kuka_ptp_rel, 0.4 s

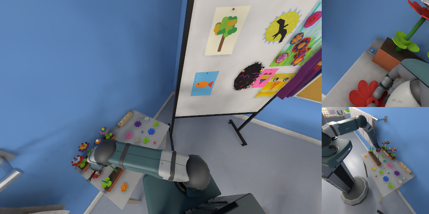R joints -61 78 76 -6 24, 341 559 7, -24 7 -97, 74 66 -14, 4, tips 18 32 106, 19 59 108, 7 43 70. Torso joints 811. Base. Camera 15 148 961, 64 -21 -74, -32 -95 0

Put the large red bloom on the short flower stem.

PTP_REL {A1 0.00, A2 -12.73, A3 15.79, A4 -3.05, A5 0.00}
GRIP(0.5)
SET_middle({middle_x 0.0, middle_y 0.1, middle_z -2.7})
